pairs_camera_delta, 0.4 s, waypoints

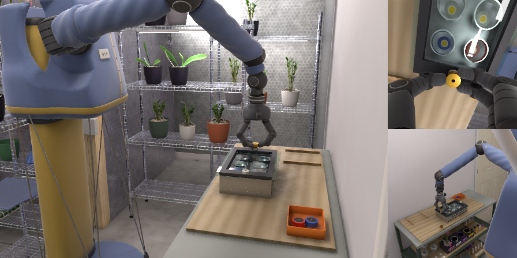R 247 69 1462, 2 97 25, -99 -1 10, 18, tips 0 -22 160, 15 19 160, -15 19 160. Base. Camera 551, -1 -97 -26

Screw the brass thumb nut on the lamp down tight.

position x=-1 y=+1 z=+0 rotation rx=+0.1 ry=+1.4 rz=+0.5 grip=-15 thumb thumb_x=+0 thumb_y=+8 thumb_z=-7 index index_x=+0 index_y=-3 index_z=-5 middle middle_x=+0 middle_y=-4 middle_z=-5 | base forward=+0 left=+0 turn_left=+0.0
